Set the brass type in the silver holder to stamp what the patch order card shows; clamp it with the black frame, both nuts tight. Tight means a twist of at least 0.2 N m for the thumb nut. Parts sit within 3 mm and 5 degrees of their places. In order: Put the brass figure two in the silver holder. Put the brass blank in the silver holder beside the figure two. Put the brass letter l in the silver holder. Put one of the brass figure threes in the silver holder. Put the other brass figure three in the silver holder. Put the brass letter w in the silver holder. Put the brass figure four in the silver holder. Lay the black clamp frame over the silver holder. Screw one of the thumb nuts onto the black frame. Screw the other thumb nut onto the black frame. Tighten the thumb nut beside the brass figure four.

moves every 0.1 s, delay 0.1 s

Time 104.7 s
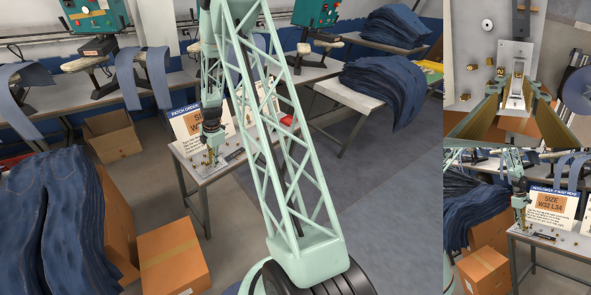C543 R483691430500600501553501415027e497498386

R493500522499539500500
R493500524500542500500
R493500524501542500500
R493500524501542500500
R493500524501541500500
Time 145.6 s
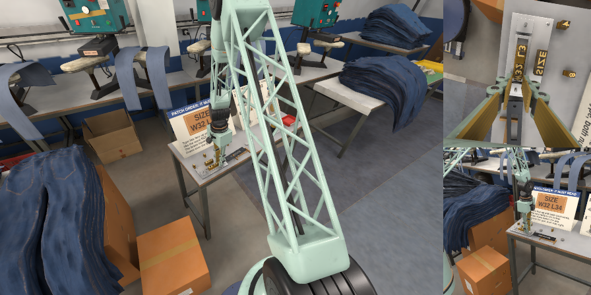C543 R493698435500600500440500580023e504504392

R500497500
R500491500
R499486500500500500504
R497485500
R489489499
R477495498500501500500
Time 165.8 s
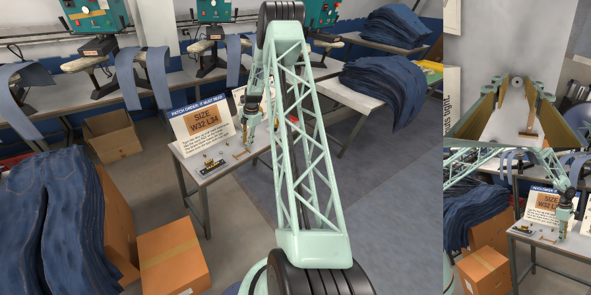C543 R538702483500600500560500420038e537526409

hold
hold
hold
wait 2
R500494500
R500486500
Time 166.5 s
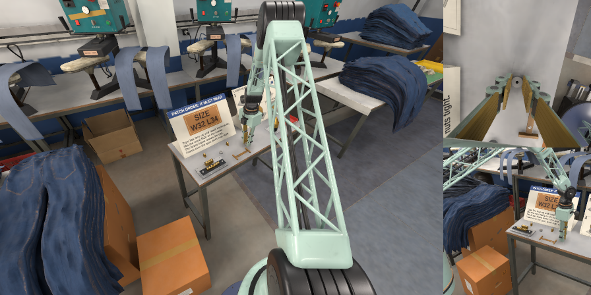C543 R538702483500600500560500420024e537525409

R500475499
R498471497
R491477490
R483490483
R472498471
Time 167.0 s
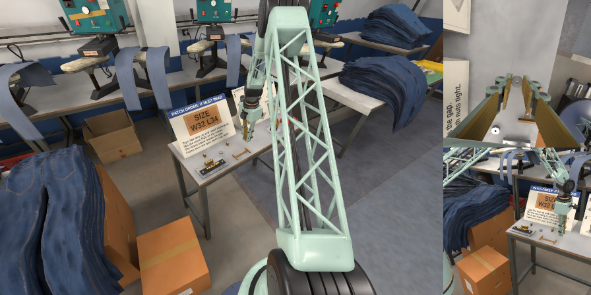C543 R536691480500600501560501420024e536517404

R464500461
R458499455
R457499453
R457499453
R457500453
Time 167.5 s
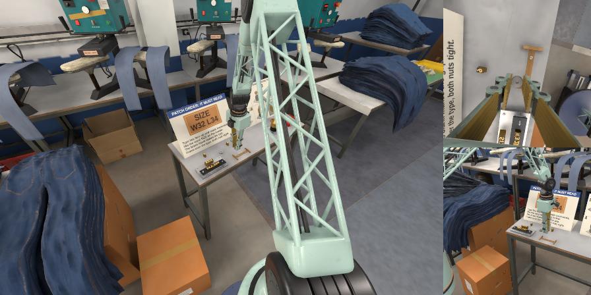C543 R516691459501600502560501420024e524507397

R459500456
R464500461
R473500471
R483501482
R493504492
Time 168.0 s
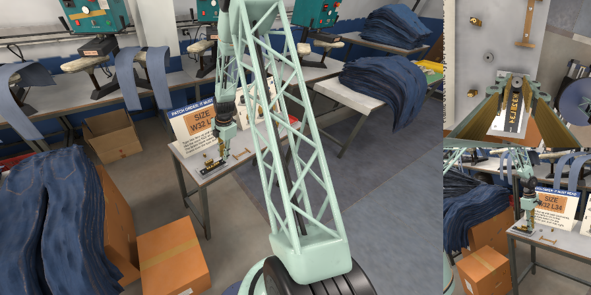C543 R498691440501600501560501420024e509500390

R498507498
R500506501
hold
hold
hold
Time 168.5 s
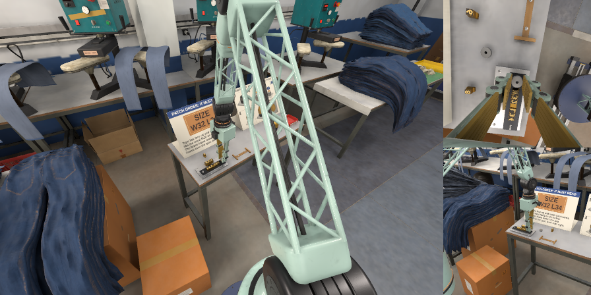C543 R497693439500600500560500420024e507501391

R501501500
R500502500
R500504500
R500505500
R500505500
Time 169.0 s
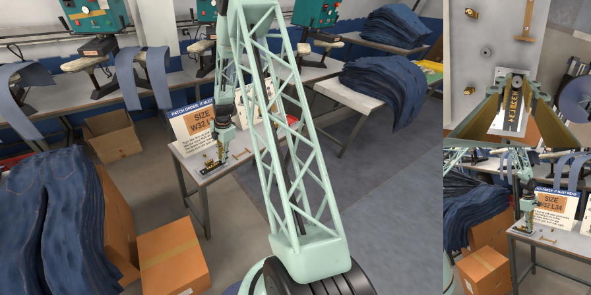C543 R497694438500600500560500420024e508502391

R500504500
R500503500
R500502500
hold
hold
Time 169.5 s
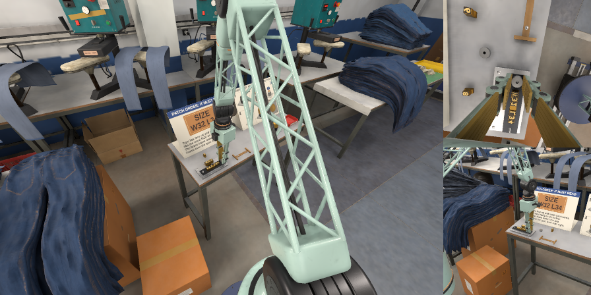C543 R497695438500600500560500420024e507503392

R500500500
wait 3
R500500500500500500510
R500500500500500500504
hold
hold
R500501500
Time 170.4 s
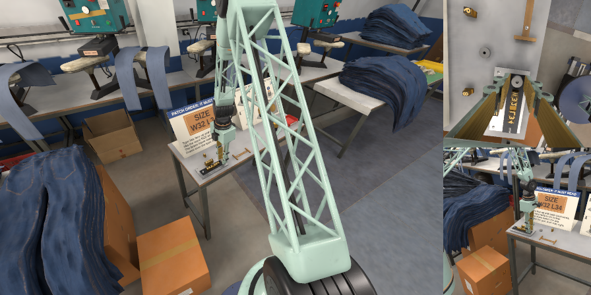C543 R497695438500600500560500420029e507503392

R502503498
R506504499
R514502507
R517501512
R510501512
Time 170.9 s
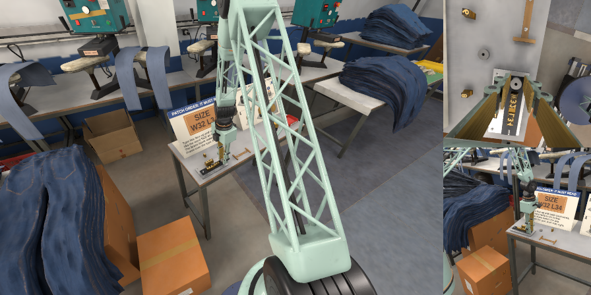C543 R499696439500600500560500420029e509503393

R493501503
R472500486
R467500475
R479499480
R502500495
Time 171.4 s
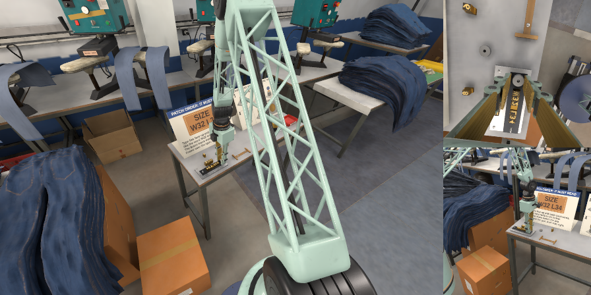C543 R494696437500600499560499420029e505504392

R527500513
R533500524
R521500520
R497500506
R473500486
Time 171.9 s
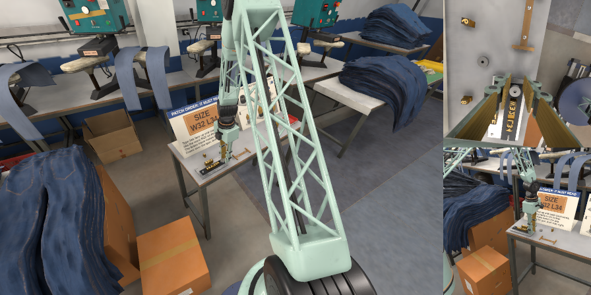C543 R501696442499600499560500420029e511505394

R467500476
R479500480
R502500494
R527500513
R533500525
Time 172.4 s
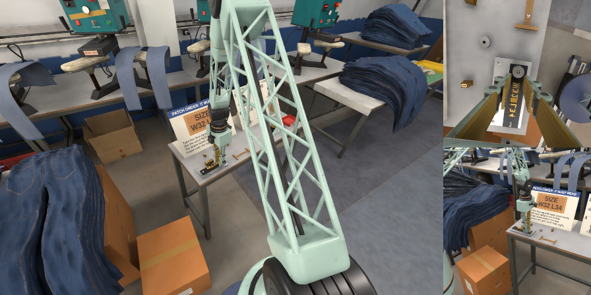C543 R493696435501600500560500420029e504503391

R521500520
R497500505
R473500486
R467499476
R479499480
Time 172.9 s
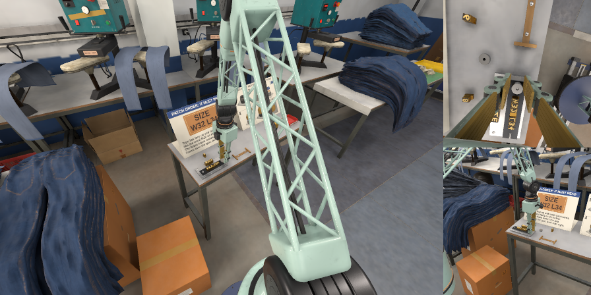C543 R497697439499600499560499420029e508504393

R502500495
R527500514
R533500525
R521500520
R497500505
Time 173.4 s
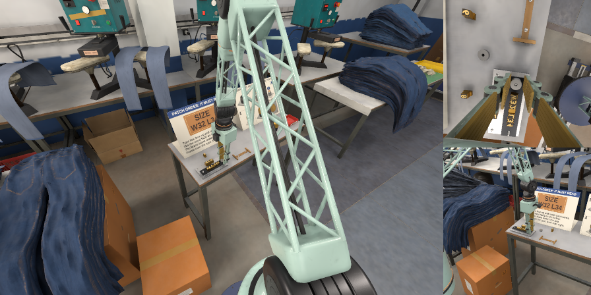C543 R500696440500600500560500420029e509504393

R473500486
R467500476
R479500480
R502500495
R527500513
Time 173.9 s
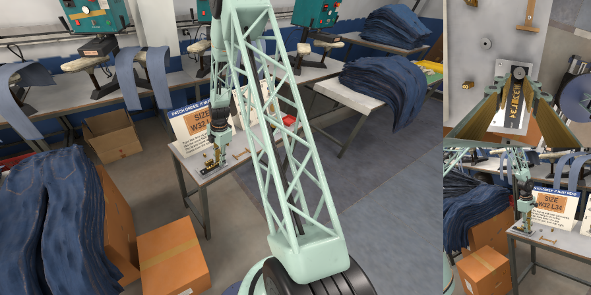C543 R492696435501600500560500420029e504503391

R533500524
R520500520
R497500505
R473500486
R467500476
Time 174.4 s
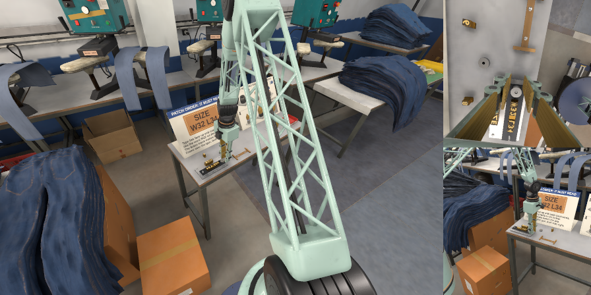C543 R499696441499600499560499420029e508504393

R479500480
R502500494
R527500513
R534500523
R524500516
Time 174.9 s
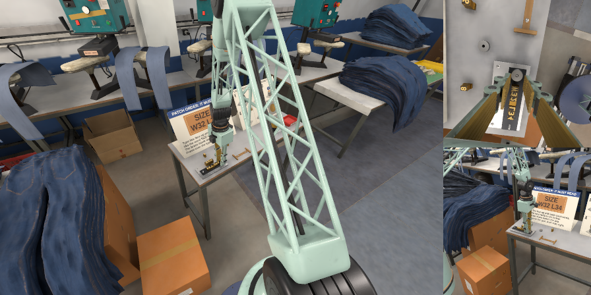C543 R497696437501600501560500420029e507503392

R509500504
hold
hold
hold
R497500504
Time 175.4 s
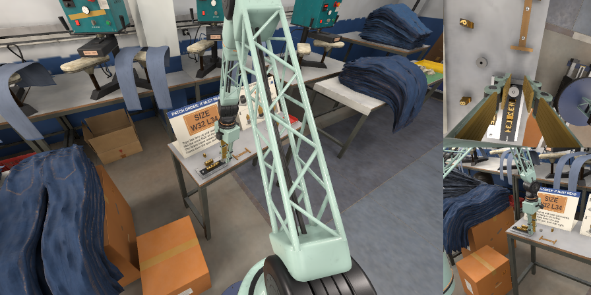C543 R502696441500600500560500420029e511504394

R492500505
R477500492
R466500477
R473500478
R495500489
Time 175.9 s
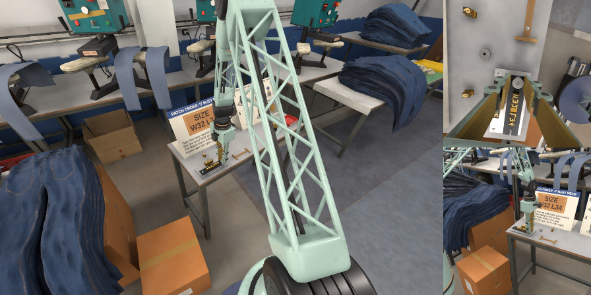C543 R493696436500600500560499420029e503503391

R522500508
R533500521500499501500
R521500515499494501500
R499500500500487501500
R490500494501475499500
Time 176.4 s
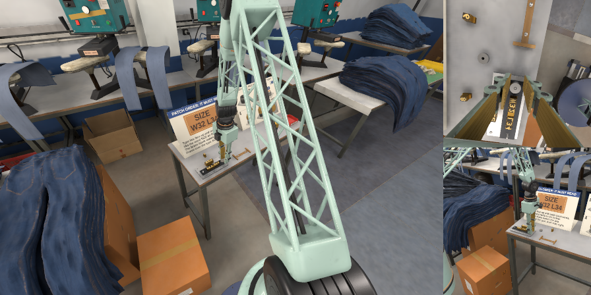C543 R500696440499600500563500422029e510504393

R492500495501464499500
R495500497499466500488
R498500499499482500500
hold
R500500500
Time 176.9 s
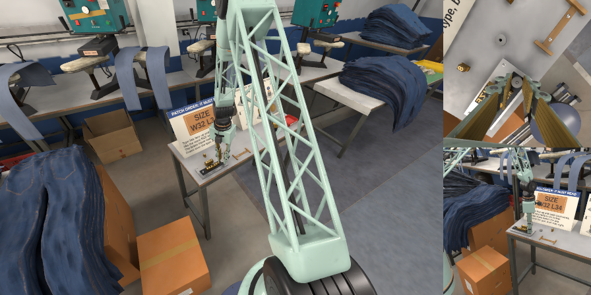C543 R497696438500600500591500459025e507503392

hold
hold
R500500500500514500500
R500500500500529500500
R500500500500538500500
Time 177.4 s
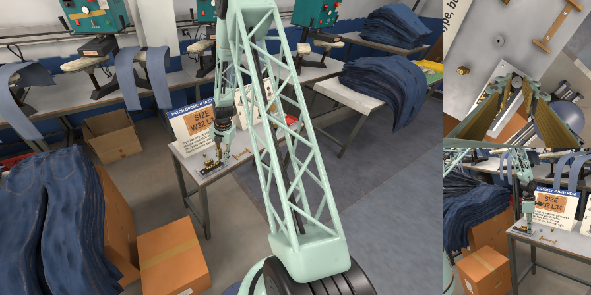C543 R497696438500600500585500448025e507504392

R500500500500540500500
R500500500500540500500
R499500500500539500500
R499500500500534500500
R500500500500526500500
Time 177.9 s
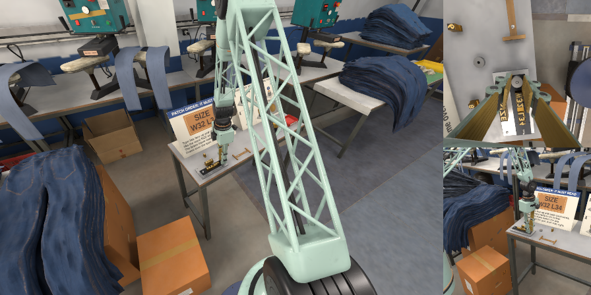C543 R497696438500600500531500405025e507504392

R500500501500514500500
hold
hold
R500500500501501501510
R500500501501501501507
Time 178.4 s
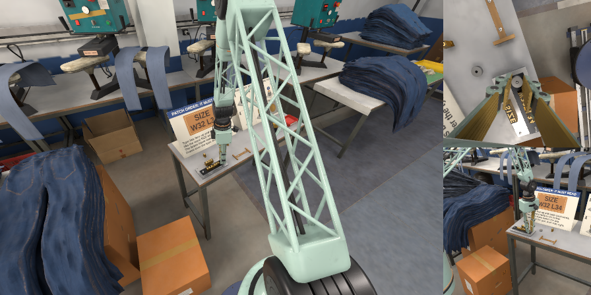C543 R497696438500600500514499401024e507504393

hold
R500500500
R500499499500500499504
R500494499
R500489500
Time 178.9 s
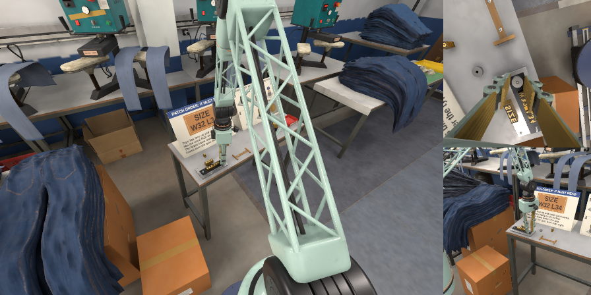C543 R497696438500600500513500401038e507503392

R500488504500498500500
R499491510499494500500
R498496522499487500500
R497498534500480500500
R496500544500475500500
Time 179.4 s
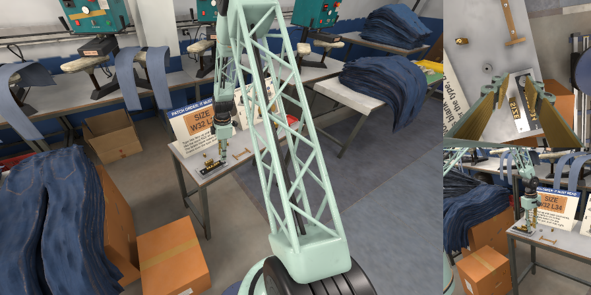C543 R496691447500600500531500405038e508503392

R496501545500474500500
R497503537501479500500
R498504525502486501500
R499506512502493501500
R500508504
